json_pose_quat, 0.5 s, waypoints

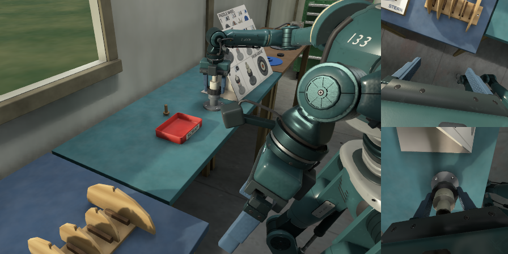R 416 -427 79, -1 -7 -100, -98 20 0, 58. L 333 353 221, 41 2 -91, -24 -96 -13, 110. Base. Camera 363 655 538, 12 -85 -51, -99 -14 -1
{"right": {"position": [0.416, -0.427, 0.079], "rotation": [0.024, 0.634, -0.773, 0.022], "gripper": 0.058}, "left": {"position": [0.333, 0.353, 0.221], "rotation": [0.036, -0.969, 0.133, -0.206], "gripper": 0.110}, "base": [0.000, 0.000, 0.000]}

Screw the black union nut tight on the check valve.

{"right": {"position": [0.416, -0.428, 0.080], "rotation": [0.036, 0.325, -0.945, 0.012], "gripper": 0.068}}
